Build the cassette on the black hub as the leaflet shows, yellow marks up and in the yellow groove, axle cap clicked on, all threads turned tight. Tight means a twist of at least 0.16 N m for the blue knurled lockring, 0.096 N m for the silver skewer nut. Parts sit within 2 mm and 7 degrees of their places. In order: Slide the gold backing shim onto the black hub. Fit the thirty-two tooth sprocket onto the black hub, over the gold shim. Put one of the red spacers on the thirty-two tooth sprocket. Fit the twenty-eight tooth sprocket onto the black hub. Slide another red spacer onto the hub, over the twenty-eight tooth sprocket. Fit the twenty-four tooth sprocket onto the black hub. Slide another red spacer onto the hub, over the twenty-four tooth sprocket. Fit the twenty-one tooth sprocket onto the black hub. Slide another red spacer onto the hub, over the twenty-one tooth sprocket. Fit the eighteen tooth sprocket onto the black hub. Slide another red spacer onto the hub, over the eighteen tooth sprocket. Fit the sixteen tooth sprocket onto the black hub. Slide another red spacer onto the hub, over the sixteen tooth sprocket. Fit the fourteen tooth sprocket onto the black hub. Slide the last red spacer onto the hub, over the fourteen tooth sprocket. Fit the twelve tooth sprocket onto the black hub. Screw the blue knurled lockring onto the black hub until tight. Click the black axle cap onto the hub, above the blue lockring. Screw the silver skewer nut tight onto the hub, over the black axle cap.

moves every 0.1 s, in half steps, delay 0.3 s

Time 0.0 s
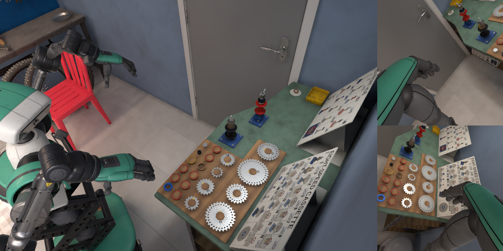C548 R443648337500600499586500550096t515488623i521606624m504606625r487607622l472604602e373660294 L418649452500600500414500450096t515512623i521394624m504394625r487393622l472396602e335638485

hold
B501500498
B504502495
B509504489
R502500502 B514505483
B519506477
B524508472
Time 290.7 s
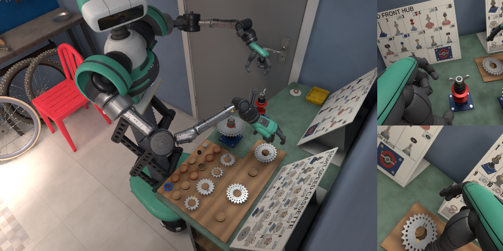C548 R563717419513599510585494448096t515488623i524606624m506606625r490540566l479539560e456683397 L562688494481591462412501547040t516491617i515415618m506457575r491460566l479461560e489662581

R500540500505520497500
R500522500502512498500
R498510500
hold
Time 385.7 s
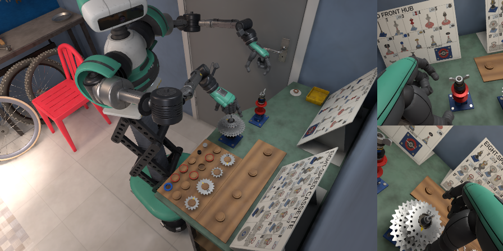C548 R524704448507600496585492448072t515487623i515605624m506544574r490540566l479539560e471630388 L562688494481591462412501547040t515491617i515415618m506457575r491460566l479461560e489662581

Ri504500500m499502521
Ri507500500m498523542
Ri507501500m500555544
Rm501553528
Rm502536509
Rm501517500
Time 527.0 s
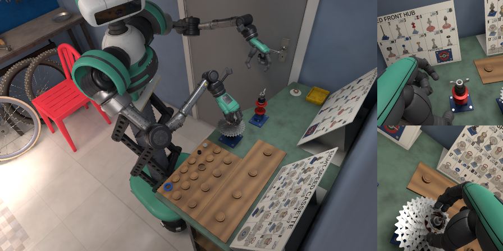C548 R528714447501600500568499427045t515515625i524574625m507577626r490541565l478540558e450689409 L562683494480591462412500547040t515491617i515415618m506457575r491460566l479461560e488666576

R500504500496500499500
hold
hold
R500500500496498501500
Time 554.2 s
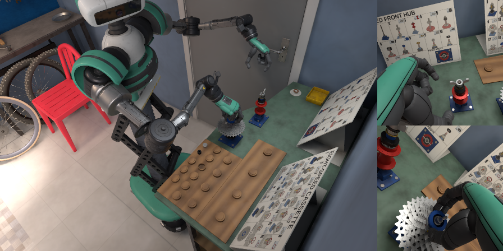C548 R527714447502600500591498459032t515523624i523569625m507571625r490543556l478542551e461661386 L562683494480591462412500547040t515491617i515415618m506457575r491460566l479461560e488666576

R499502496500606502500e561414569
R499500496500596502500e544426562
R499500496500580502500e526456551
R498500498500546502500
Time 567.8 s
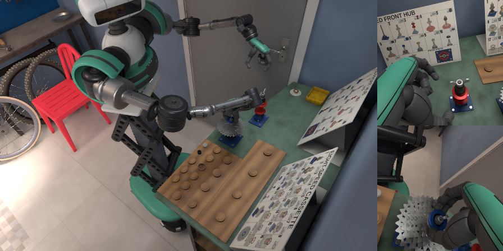C548 R527714447499600501455499589032t514524624i524570625m507572625r490540563l479539556e472645394 L562683494480591462412500547040t515491617i515415618m506457575r491460566l479461560e488666576

R502498500502588498500e474438463
R502498498502564498500r500501498l500501498
R502498498502552498500
R502498498500550500500
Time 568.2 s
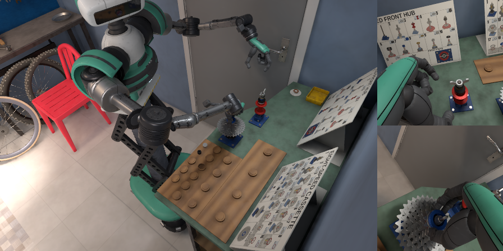C548 R526714447500600501531499595032t515524624i524570625m506572625r490540559l479540554e461639376 L562683494480591462412500547040t515491617i515415618m506457575r491460566l479461560e488666576

R500498498500548500500r499501499l500501499e510442516
R500500498500546500500e503472507
R500500500500546500500e494516489
R500500500500546500500t501511498i499494499r500501499
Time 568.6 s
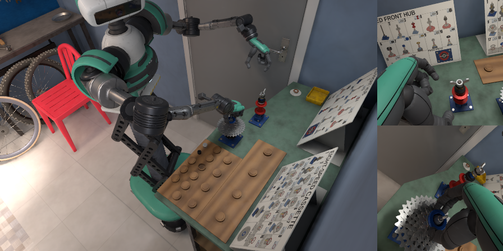C548 R527714447501600501564498577032t516524624i524570625m506572625r490541558l479541552e460626376 L562683494480591462412500547040t515491617i515415618m506457575r491460566l479461560e488666576

R502500498500546500500t500509498i499495499m500493498
R502500498500558500500r500501499
R502500500500584500500t500510498r500501499e512546512
R504500499500606498500t500512498i499494499m500492498
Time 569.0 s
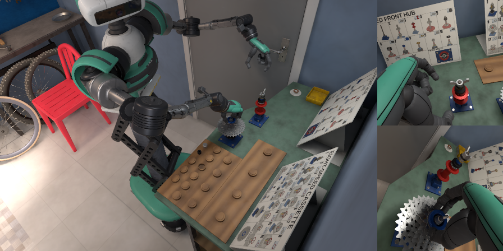C548 R527714448501600501585498553032t515524624i524570625m506572625r490542557l478541551e460626375 L562683494480591462412500547040t515491617i515415618m506457575r491460566l479461560e488666576

R504500499500614498500t500510498m500493498e545540556
R504500499498614500500t501513497
R503500496498614500500t501515497m499493498e552532580
R503502496498614500500
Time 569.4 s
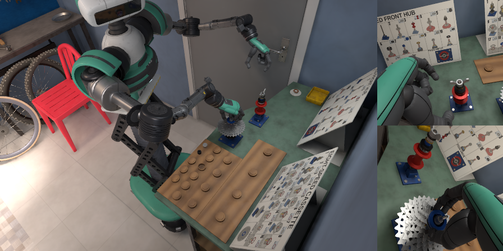C548 R527714448502600501600498504033t515523624i524570625m506572625r490543556l478541551e462636377 L562683494480591462412500547040t515491617i515415618m506457575r491460566l479461560e488666576

R503502496498614500500e538538588
R501502496500612502500m500494498
R501502494500612502500
R499502496500608502500e518524576
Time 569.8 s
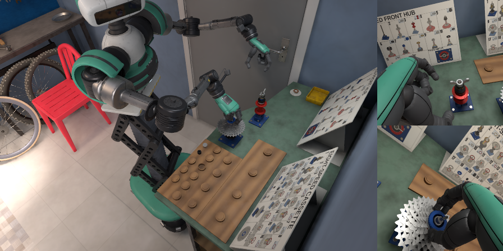C548 R528714447502600499572498431032t515522625i524569625m506571625r490543556l478541551e472643392 L562683494480591462412500547040t515491617i515415618m506457575r491460566l479461560e488666576

R499502496498594500500e516504563
R499502496498570500500e511494544
R498502498500536500500
hold
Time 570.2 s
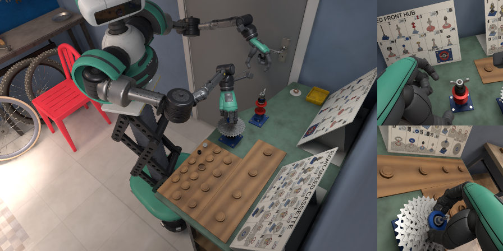C548 R528714447500600498493498400032t514523625i524568625m506571625r490543556l478541551e476651409 L562683494480591462412500547040t515491617i515415618m506457575r491460566l479461560e488666576

hold
R498502498
Rt501509498i500498499m500496499
R498502498500496500500t500501500i500499500m500499500
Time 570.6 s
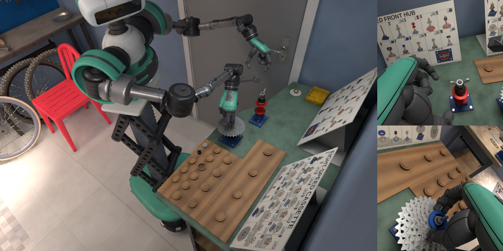C548 R528714447500600498470498405032t514523625i524568625m506571625r490543556l478541551e478650415 L562683494480591462412500547040t515491617i515415618m506457575r491460566l479461560e488666576

R498502498500488500500t500499500i500501500m500501500
R498502498500472500500t500498500i500502500m500502500
R500502500500450500500t499498500i500503500m500503500
R500502500500420502500t499498500i500503500m500504500e496472453
R498502502500400502500t499496499i500505500m500506500r500498502l500499502
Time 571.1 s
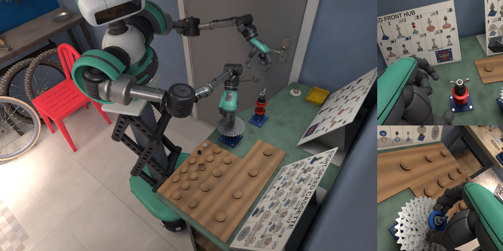C548 R528714447500600498471498404033t514522625i524569625m506571625r490543556l478541551e478650414 L562683494480591462412500547040t515491617i515415618m506457575r491460566l479461560e488666576

R498502502500392502500m500506500r500498506l500499503
R498500502500390500500m500502500r500500505l501497504e476458423
R498498502500390500500t499499500m500498500r500499503l501499505
R496498501500392500500r500500502e464456423
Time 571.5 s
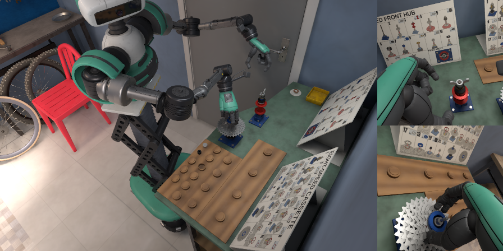C548 R528715447501600498522498402041t515519625i524573625m506576625r490542556l478541551e477645405 L562683494480590462412500547040t515491617i515415618m506457575r491460566l479461560e488666576

R496498501500392500500t500501500r500500502l500500503
R496496499502392500500t500502500r500500502
R496496499502392500500t501503500i500499500r500499503l500500502e450468435
R496498499502394500500t501507500i500497500m500497500r500499501l501500500
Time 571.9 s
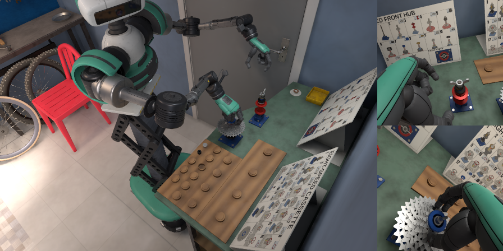C548 R528715447501600498584498445045t514516624i524575625m506576625r490541562l479539557e471637390 L562683494480591462412500547040t515491617i515415618m506457575r491460566l479461560e488666576

R496498499502398500500t501509499i499495499m500496499r500500497l501500497e476450474
R496500499502408500500t500499500i500501500m500500501r500500501l500500501
R498498500502428500500i500503500m500499500
R501498496502450500500t499493501r500500502l500500502e512448524
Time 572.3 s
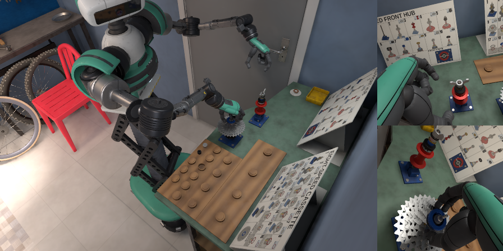C548 R527714447501600500598499518041t515519624i524574625m506576625r490540565l479539559e462630377 L562683494481591462412501547040t515491617i515415618m506457575r491460566l479461560e488666576

R503498496500460498500t499496501r500500501e508478513
R502496498500462498500t500499500r500500501
R500500500500462500500e487564471
R500500500500452500500t500501500e479602466
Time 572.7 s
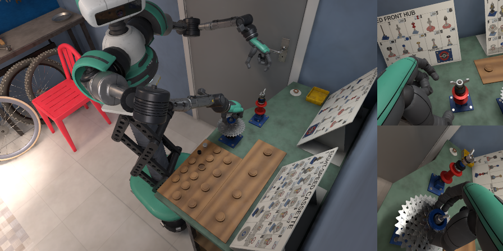C548 R527714447501600501576499565043t515518624i524576625m506577626r490540565l478539560e462619379 L562683494480591462412500547040t515491617i515415618m506457575r491460566l479461560e488666576

R500500500500436500500e480616476
R500496498502426500500i500499500
R498500498500414502500
R500500500500400500500
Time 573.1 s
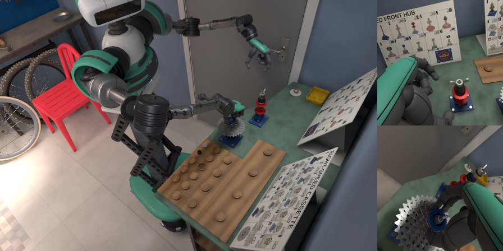C548 R527714447501600501558499581044t515517624i524576625m506576625r490540566l479539559e460629375 L562683494480591462412500547040t515491617i515415618m506457575r491460566l479461560e488666576

R502500500500392500500
R502502500500392500500e561512593
R502500500498392500500
R502500498496392499500
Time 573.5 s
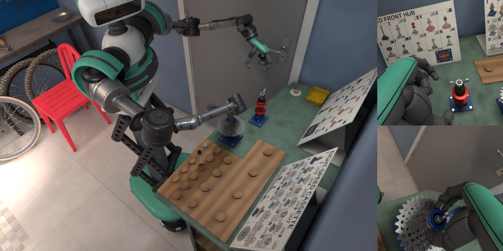C548 R527714446500600502497498600043t515518625i524575625m506576625r490540566l479539559e463644380 L562683494480591462412500547040t515491617i515415618m506457575r491460566l479461560e488666576

R500500498496402499500
R500500498496416499500e531486594
R502500498496446499500
R504498499496476499500
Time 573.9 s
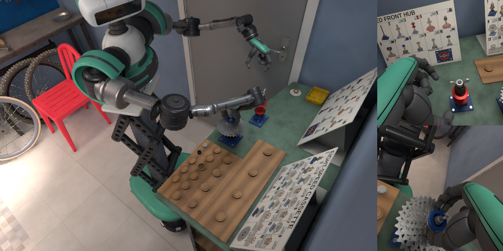C548 R527714446499600503428497570043t515518625i524575625m506576625r490540566l479539559e475647400 L562683494480591462412500547040t515491617i515415618m506457575r491460566l479461560e488666576

hold
hold
R500498498
hold
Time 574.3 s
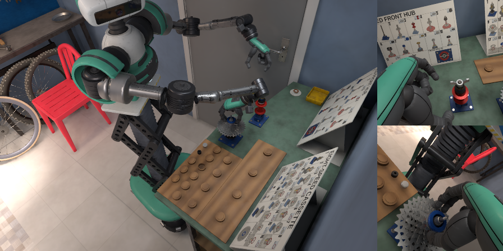C548 R527714447498600502407497536043t515518625i524575625m506576625r490540566l479539559e479645413 L562683494480591462412500547040t515491617i515415618m506457575r491460566l479461560e488666576

Rt500505500i500496500m500495500
R500500500498502500500
R500500500498508500500t500505500i500496500m500499500
R500502498500516500500t500500499i500496501
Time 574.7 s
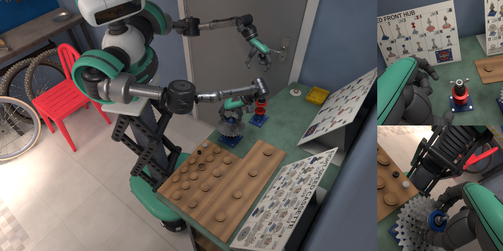C548 R527714446498600501407497535043t515518625i524575625m506576625r490540566l479539559e479645413 L562683494480591462412500547040t515491617i515415618m506457575r491460566l479461560e488666576

R500502498500528500500t500502499i500501500m500497499
R500500500500546498500t501508499i500498500m500494499r500500498l500500499
R500500500500568498500t501513498i499496499m500491498r500500497l501500497e476496423
R498500500500592498500t501514497i499494498
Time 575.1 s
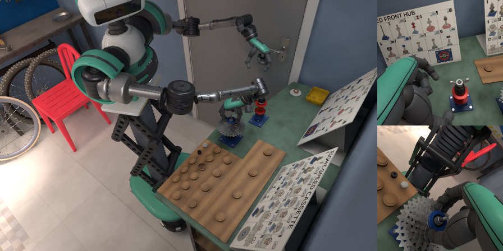C548 R527714446498600501409498540037t515521625i524571625m506575626r490540566l479539559e479645412 L562683494480591462412500547040t515491617i515415618m506457575r491460566l479461560e488666576

R498500500502606498500t502514497r500500497l501501497e452492388
R500500500502614498500m499490497r500500497l501500497
R500500500502614498500i499494499
R502498500502614498500i500497500r500500497l500500498e439470417
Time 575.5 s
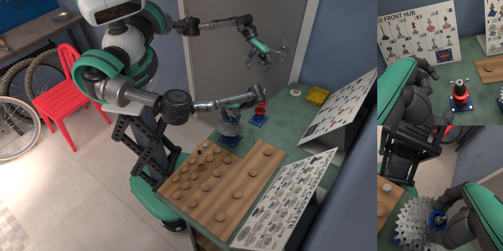C548 R527714447499600500436499576036t513523624i524571625m507576626r490540563l479539557e474645398 L562683494480590462412501547040t515491617i515415618m506457575r491460566l479461560e488666576

R502498500502604498500e461440445
R500500500502582498500r500501497l500500498
R502500498500560498500
R502500498500550500500i499496499l500501498
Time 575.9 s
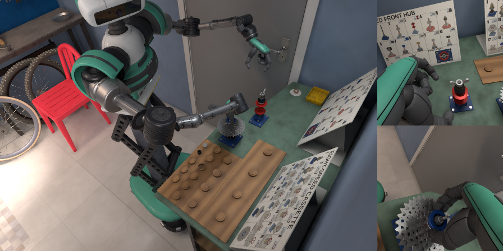C548 R527714447500600501509499600035t513523624i524570625m506576626r491540560l479539554e462641378 L562683494480591462412500547040t515491617i515415618m506457575r491460566l479461560e488666576

R500500498500546500500r499501499
R500500498500546500500e510446516
R500500498500546500500e500480502
R500500500500546500500r500501499l500501499e492520487
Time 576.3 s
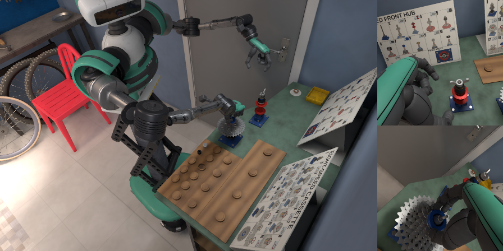C548 R527714447501600502555498583035t513523624i524570625m506576626r491541558l479540552e460629375 L562683494480591462412500547040t515491617i515415618m506457575r491460566l479461560e488666576

R500500500500548500500
R502500498500548500500
R502500498500564500500
R502500500500590500500e517546519
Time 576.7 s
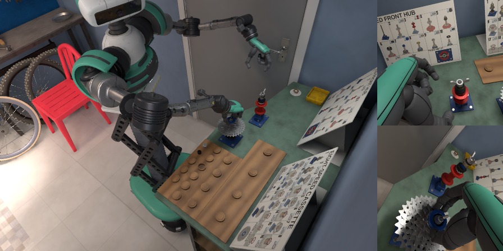C548 R527714448501600501578498562035t512524624i524570625m506576626r490541557l478541551e460625375 L562683495480591462412500547040t515491617i515415618m506457575r491460566l479461560e488666576

R504500501500608500500
R504500499500614500500e549534561
R504502499498614500500
R504500499498614500500e553536584
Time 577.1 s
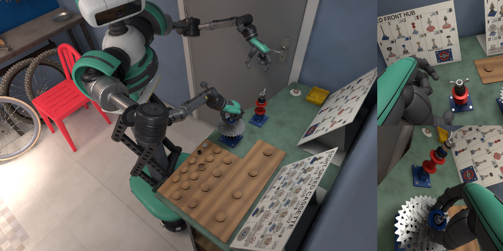C548 R527714447502600501598498520035t513524624i524570625m506576626r490542556l478541551e460634375 L562683494480591462412500547040t515491617i515415618m506457575r491460566l479461560e488666576

R504500499498614500500
R503502496500614500500t502514497m500492498r500501500e538540589
R501502496500614502500
R501502496500614502500
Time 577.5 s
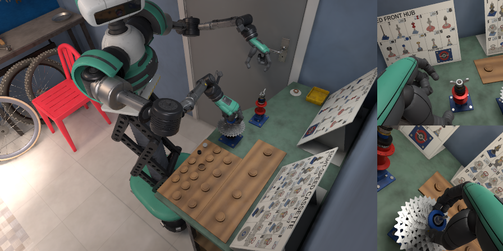C548 R527714447502600500583498444035t513522624i524569625m506575626r490542556l478541551e470642388 L562683494480591462412500547040t515491617i515415618m506457575r491460566l479461560e488666576

R499502496500606502500e520516576
R499502496500592502500e516498562
R498502498500562500500
R498502498500530500500
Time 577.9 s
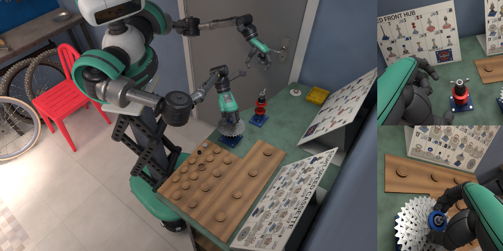C548 R528714447501600499526498403035t512522624i524569625m506574626r490543556l478541551e476650405 L562683494481591462412501547040t515491617i515415618m506457575r491460566l479461560e488666576

hold
hold
hold
Ri499498500
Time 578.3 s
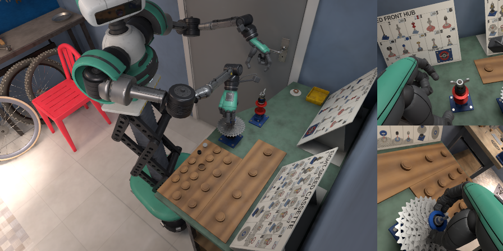C548 R528715447500600498470498405035t512522624i524568625m507575626r490543556l478541551e478651414 L562683494480591462412500547040t515491617i515415618m506457575r491460566l479461560e488666576

R500502498502496500500t502507499i500499500m500496499
R498502498502492500500t500499500i500500499m500501500
R498502498500480500500i500501500e500488488
R500502500500462500500t500498500i500502500m500502500
R500502500500432502500t499498500i500503500m500503500
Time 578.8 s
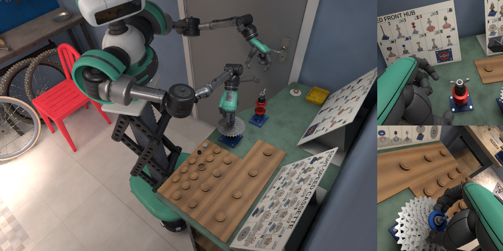C548 R528715447500600498470498405035t512522624i524569625m507575626r490543556l478541551e478651414 L562683494480591462412500547040t515491617i515415618m506457575r491460566l479461560e488666576

R500502500500408502500t499498500i500503500
R498500502500394500500m500501500e488458429
R496500501500390500500
R496500501500390502500t498499500
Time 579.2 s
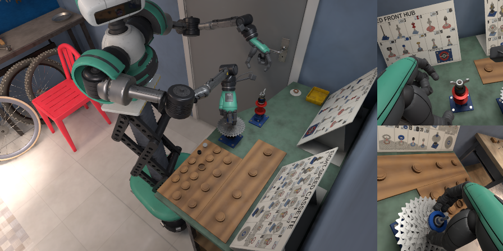C548 R528715447500600498497498400039t513519624i524570624m507577626r490543556l478541551e477648410 L562683494480591462412500547040t515491617i515415618m506457575r491460566l479461560e488666576

R496500501500392502500e466462423
R496500501500392500500
R496498501500390500500e454462425
R496498499500390500500
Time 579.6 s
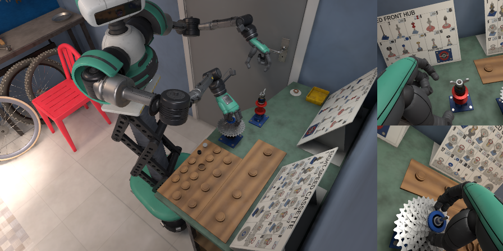C548 R528715447501600498559498419042t513518624i524572624m507578626r490543556l478541551e474640395 L562683494480591462412500547040t515491617i515415618m506457575r491460566l479461560e488666576

R496498499502392500500e455462444
R496498499502396500500t500501500
R496498499502402500500
R498498500502420500500t501501500m500499500e500436510
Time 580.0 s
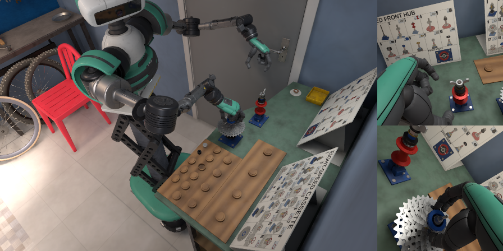C548 R527715447501600499600499492043t511517624i524572624m507578626r490543556l478541551e465633381 L562683494480591462412500547040t515491617i515415618m506457575r491460566l479461560e488666576

R498498500502442500500i500498500 Le500494502
R500498498502458500500i500497500e510456522
R502496498500462500500e500506498
R502500498500464500500
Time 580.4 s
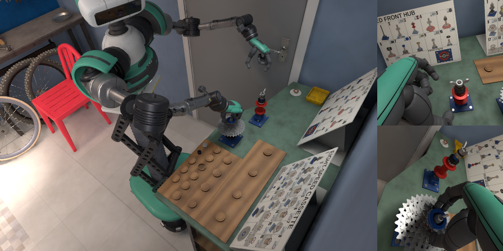C548 R527714447501600500583499556043t511518624i524574625m507578626r490543556l478541551e461622377 L562683494480591462412500547040t515491617i515415618m506457575r491460566l479461560e488666576

R500500500502458500500e481584466
R500500500502444500500e479606470
R498500498500430500500i500501500e488608490
R499498496500420500500i500502500r500499501l500499501
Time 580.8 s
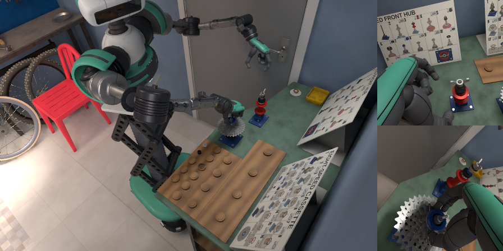C548 R527714447501600501564499577042t512518624i524572625m507577626r490543556l478541551e462621378 L562683495480591462412500547040t515491617i515415618m506457575r491460566l479461560e488666576

R500500498500408500500
R500502500500396500500
R500500500500392500500r500500501e559518585
R502500498500392500500t501500500r500500502l501500502
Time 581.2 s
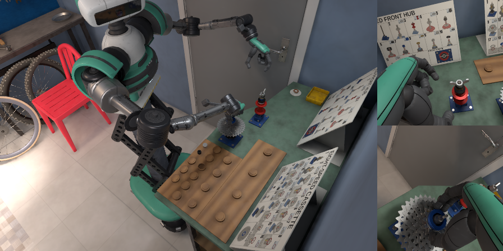C548 R527714447500600501523499597042t512518624i524573625m507577626r490543556l478541551e460641376 L562683494481591462412501547040t515491617i515415618m506457575r491460566l479461560e488665576

R502500498498392500500t502500500i500501500r500499504l500500503
R500500500496396499500r500499504l500500503e550496614
R500498500496408499500r500499504l500500503
R502498498496430499500e527486582
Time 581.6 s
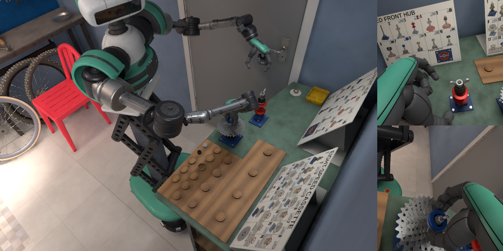C548 R527714446499600503451497587042t512518624i524574625m507577626r490542558l478540552e471646392 L562683494480591462412500547040t515491617i515415618m506457575r491460566l479461560e488665576

R502500498496462499500
Rl501499501
hold
hold
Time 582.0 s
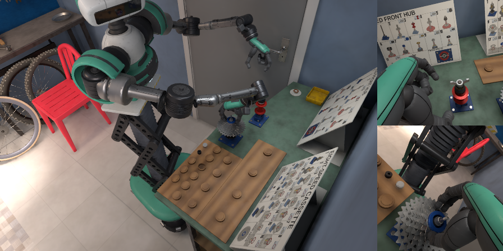C548 R526714447498600503409497541043t514518624i524575625m507577626r490540563l478540556e478646411 L562683494480591462412500547040t515491617i515415618m506457575r491460566l479461560e488665576

hold
Rt501501500m500497499r500500503l500500503
R500500500500504500500t501505500i500496500m500494499
R500500500500512500500
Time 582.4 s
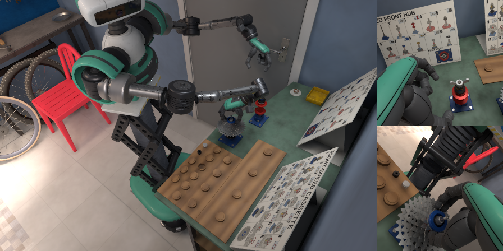C548 R527714446498600501407498536043t514518624i524575625m507577626r490540563l479539557e479645413 L562683494480591462412500547040t515491617i515415618m506457575r491460566l479461560e488666576

R500500498500522500500m499500500
R498500498500542500500t500499500i500497500
R498500500500562500500t501502499i499500500m499497499
R498500500500586500500t501507499i499498500m500494499r500500498l500500498e467496405
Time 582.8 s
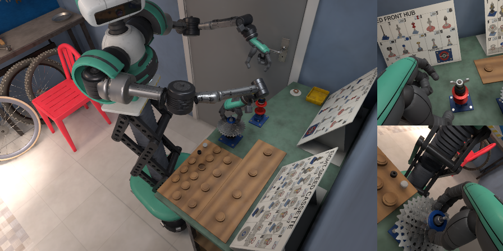C548 R527714447498600501409498541037t515521624i524571625m507575626r490540566l479539560e479645412 L562683494480591462412500547040t515491617i515415618m506457575r491460566l479461560e488666576

R500500500500602498500r500500497
R500498498502612498500t501508499i500497500l500500497
R498500500502614498500t502509498i500496499m500493498r500500497e438482398
R500500500502614498500t502510498i499495499r500500497l501501498
